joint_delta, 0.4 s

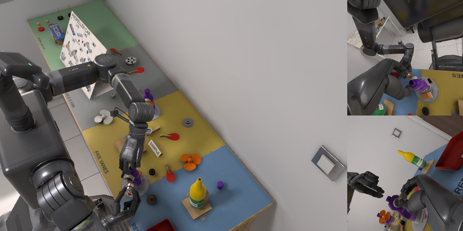R joints 23 56 -117 119 81 99 37, 214 -167 100, 63 74 24, 76 -65 0, 17, tips 15 31 124, 24 63 125, 6 63 125, -10 43 56, -22 42 51. L joints 83 8 -85 101 111 -72 -53, 258 -109 179, 1 0 -100, 79 62 1, 37, tips 15 -21 124, 23 -73 125, 6 -73 125, -10 -40 66, -21 -39 60. Torso joints 316. Base. Camera 97 -693 1168, 33 55 -77, 86 -51 0

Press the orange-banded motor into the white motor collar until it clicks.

R500499500499501500501485t501516495i498491497m500492496r500500500l500500500 L480506474495488523484501t500500500i500500500m500499500r499500500l500500500 T501 B500500500
